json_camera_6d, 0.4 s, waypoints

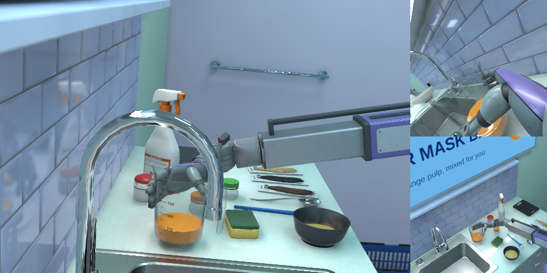R -55 130 1168, 6 55 -84, -98 -13 -15, 93, tips 16 -13 121, 21 113 113, 3 105 123, -13 102 119, -28 100 99. Camera 1436, 9 -96 -25
{"arm": {"position": [-0.055, 0.130, 1.168], "rotation": [0.197, -0.827, -0.527, -0.979, -0.134, -0.155], "gripper": 0.093, "thumb": [0.016, -0.013, 0.121], "index": [0.021, 0.113, 0.113], "middle": [0.003, 0.105, 0.123], "ring": [-0.013, 0.102, 0.119], "little": [-0.028, 0.100, 0.099]}}

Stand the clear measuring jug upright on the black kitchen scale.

{"arm": {"position": [-0.037, 0.104, 1.146], "rotation": [0.177, -0.842, -0.510, -0.984, -0.166, -0.068], "gripper": 0.092, "thumb": [0.017, 0.016, 0.123], "index": [0.021, 0.097, 0.119], "middle": [0.004, 0.092, 0.123], "ring": [-0.012, 0.098, 0.121], "little": [-0.028, 0.100, 0.099]}}
